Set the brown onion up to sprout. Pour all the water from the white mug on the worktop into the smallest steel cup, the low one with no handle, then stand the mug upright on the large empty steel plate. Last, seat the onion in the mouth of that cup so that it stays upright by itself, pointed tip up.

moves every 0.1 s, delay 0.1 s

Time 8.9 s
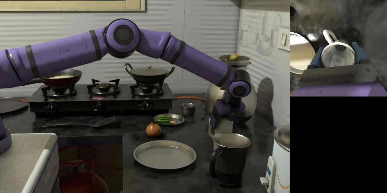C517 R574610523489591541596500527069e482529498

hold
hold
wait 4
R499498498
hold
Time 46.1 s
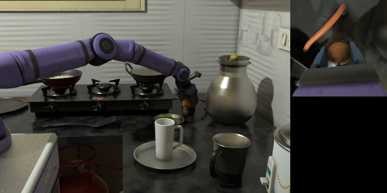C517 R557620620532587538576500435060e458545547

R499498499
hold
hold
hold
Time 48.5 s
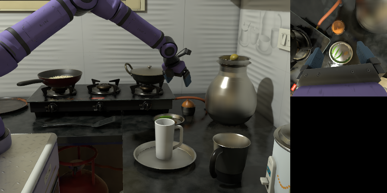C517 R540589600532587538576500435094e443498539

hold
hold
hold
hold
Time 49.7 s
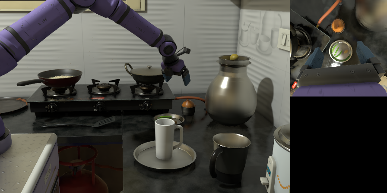C517 R539588599532587538576500435094e442496538

hold
hold
hold
hold
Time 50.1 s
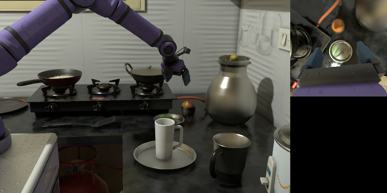C517 R539588599532587538576500435094e442496538

done
